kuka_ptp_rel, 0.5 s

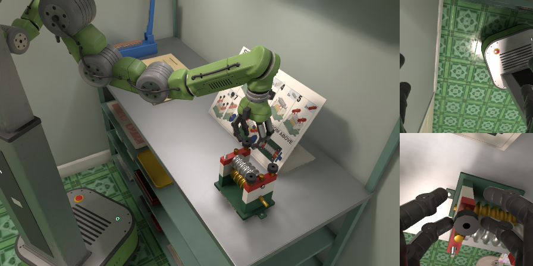R joints 75 24 44 48 113 156 141, 215 -710 159, 0 0 -100, -22 -98 0, 37, tips 19 -27 146, 18 26 146, -18 24 145, -18 -23 145. L joints 10 -38 95 61 74 -163 131, 418 256 161, 0 0 -100, -38 -92 0, 126, tips 18 74 147, 18 -74 147, -18 -74 147, -18 74 147. Torso joints 710. Base. Camera -535 -936 809, 68 36 -63, 48 -88 2

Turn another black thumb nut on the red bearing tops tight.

R: PTP_REL {A1 0.35, A2 -9.05, A3 15.77, A4 -9.01, A5 5.68, A6 -6.52, A7 -56.57}
R: GRIP(36.9)
R: SET_middle({middle_x 0.0, middle_y 0.5, middle_z 1.0})
R: SET_ring({ring_x 0.0, ring_y -1.4, ring_z 0.2})
L: PTP_REL {A1 -0.06, A2 -0.05, A3 0.05, A4 0.01, A5 -0.02, A6 0.00, A7 0.06}
